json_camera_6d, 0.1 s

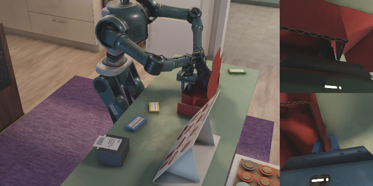R 270 -9 1878, 0 84 54, -91 -22 34, 26. L 414 -38 1972, 33 87 37, 41 -49 77, 3. Base. Camera 1812, 0 -85 -53
{"right": {"position": [0.270, -0.009, 1.878], "rotation": [-0.405, 0.490, -0.772, -0.914, -0.218, 0.342], "gripper": 0.026}, "left": {"position": [0.414, -0.038, 1.972], "rotation": [-0.850, 0.107, 0.516, 0.407, -0.487, 0.772], "gripper": 0.003}, "base": [0.000, 0.000, 0.000]}

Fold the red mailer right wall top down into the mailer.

{"right": {"position": [0.272, -0.050, 1.849], "rotation": [-0.421, 0.486, -0.766, -0.907, -0.226, 0.355], "gripper": 0.026}, "left": {"position": [0.411, -0.023, 1.979], "rotation": [-0.852, 0.098, 0.514, 0.413, -0.480, 0.774], "gripper": 0.003}, "base": [0.000, 0.000, 0.000]}
